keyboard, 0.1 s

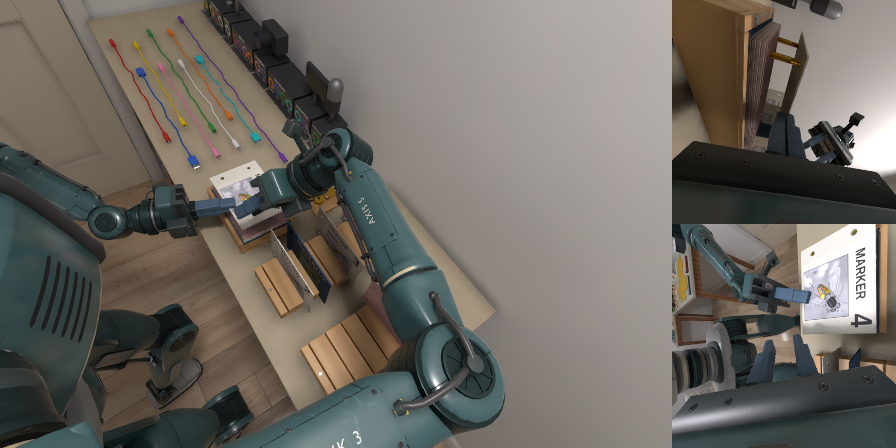R -82 497 321, -69 73 -3, 58 57 59, 26. L -134 575 379, 96 -2 27, -3 -100 4, 1. Base. Camera 665, 12 85 52, 99 -14 0

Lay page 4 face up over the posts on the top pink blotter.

R> d19 s13 i1 q1 j2 L> f1 x1
